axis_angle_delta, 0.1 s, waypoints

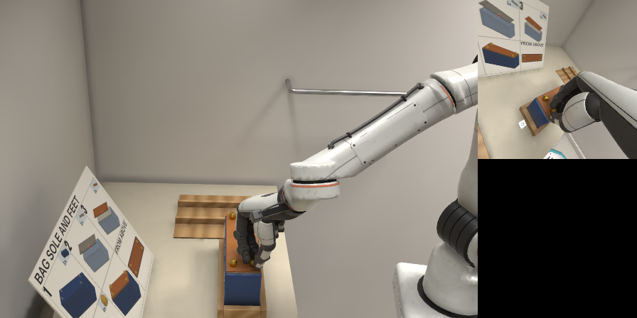R 519 94 140, 2 0 -100, 65 -76 1, 3, tips 21 55 175, 34 82 178, 8 77 176, -14 57 90, -30 56 81. Base. Camera 431 1058 862, 12 -89 -45, -99 -16 4

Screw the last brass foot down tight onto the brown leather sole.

position: 0.3 0.0 -0.3; rotation: 0.01 0.00 -1.00 39.8; gripper: 0.0; thumb: 0.2 1.6 -0.5; index: -0.2 -1.0 -0.4; middle: 0.0 -0.6 -0.2; ring: 0.0 0.1 -0.5; little: 0.1 0.1 -0.4
base: -0.1 0.0 0.0
